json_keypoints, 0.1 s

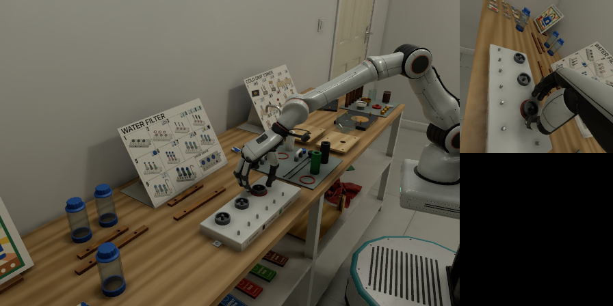R 665 429 849, 0 0 -100, 78 62 0, 56, tips 21 28 177, 34 105 178, 9 105 178, -14 57 93, -31 56 84. Base. Camera 322 1490 1517, 35 -83 -44, -92 -39 0
{"arm": {"points": [664.9, 429.5, 968.8, 635.5, 405.5, 848.8, 695.1, 452.7, 848.8], "thumb": [21.4, 27.8, 176.7], "index": [33.8, 104.9, 178.1], "middle": [8.8, 105.2, 177.7], "ring": [-14.4, 57.4, 93.2], "little": [-30.5, 55.7, 84.3]}, "base": [0.0, 0.0, 0.000]}

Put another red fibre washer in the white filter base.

{"arm": {"points": [664.7, 429.1, 974.1, 634.9, 404.9, 854.1, 695.2, 452.6, 854.1], "thumb": [21.4, 27.2, 176.8], "index": [33.8, 106.5, 178.1], "middle": [8.8, 106.8, 177.7], "ring": [-14.4, 57.0, 93.7], "little": [-30.1, 55.8, 83.8]}, "base": [0.0, -0.2, 0.000]}
